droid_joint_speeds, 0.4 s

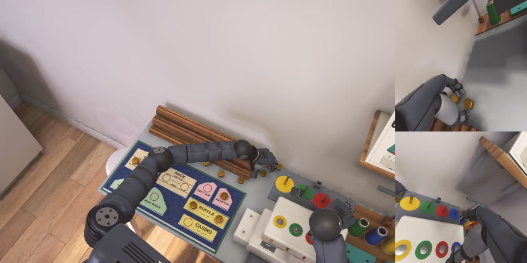R joints 92 34 -62 95 -118 98 -128, 599 -147 1108, 0 0 -100, 100 0 0, 96, tips 15 -12 123, 21 106 124, 4 106 125, -13 107 122, -28 104 102. L joints 66 29 -71 62 65 -47 5, 714 169 800, 4 -2 -100, -90 44 -4, 35, tips 14 -22 124, 23 -72 125, 6 -72 125, -10 -40 66, -22 -39 59. Torso joints 632. Camera 115 -188 2085, 32 45 -83, 80 -60 -2

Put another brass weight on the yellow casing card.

[0.00, 0.00, 0.00, 0.00, 0.00, 0.00, 0.00, 0.00, 0.000, 0.000, 0.000, 0.000, 0.000, 0.000, 0.000, 0.000, 0.000, 0.000, 0.000, 0.000, 0.000, 0.000, 0.000, -0.06, -0.04, 0.00, -0.09, 0.01, 0.07, -0.06, 0.77, 0.001, -0.017, 0.000, 0.000, 0.019, 0.000, 0.000, 0.019, 0.000, 0.000, 0.000, 0.000, 0.000, 0.000, 0.000, 0.000]
